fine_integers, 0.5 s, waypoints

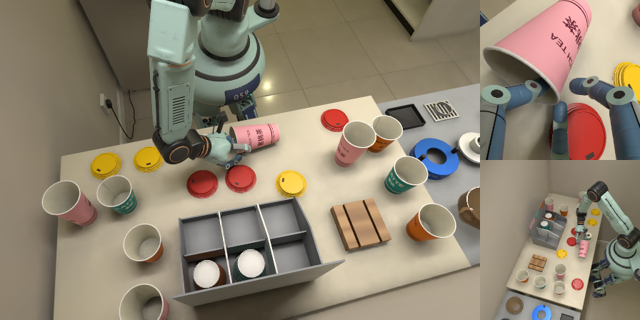R 264 -157 49, 9 72 -69, 99 -16 -3, 26, tips 0 -21 146, 18 11 146, -18 10 147. Base. Camera 637 -426 823, -39 28 -88, 58 82 0
26426,-15675,4884,-19009,-16001,-7831,2561,0,-2140,14641,1751,1079,14641,-1761,1039,14685,0,0,0

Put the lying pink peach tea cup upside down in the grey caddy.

26191,-18533,7383,-18359,-17377,-6025,8175,0,-4863,14642,4265,2434,14646,-4273,2494,14690,-8,0,0
